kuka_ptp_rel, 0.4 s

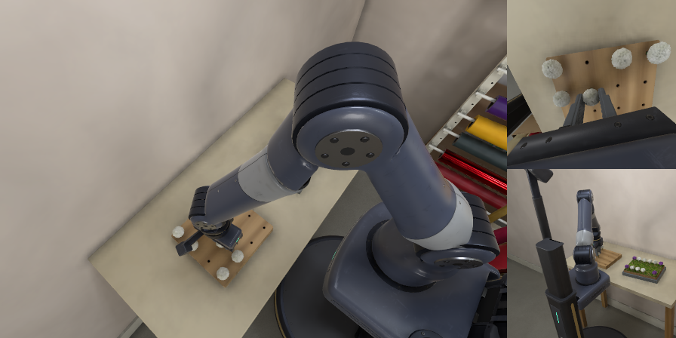R joints -32 48 95 0 36 114, 424 231 67, 0 1 -100, 99 13 0, 28. Torso joints 540. Base. Camera 228 332 770, 33 -40 -86, -78 -63 -1

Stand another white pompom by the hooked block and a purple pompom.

PTP_REL {A1 3.72, A2 -9.39, A3 3.16, A4 -0.02, A5 6.25, A6 -3.66}
GRIP(19.1)
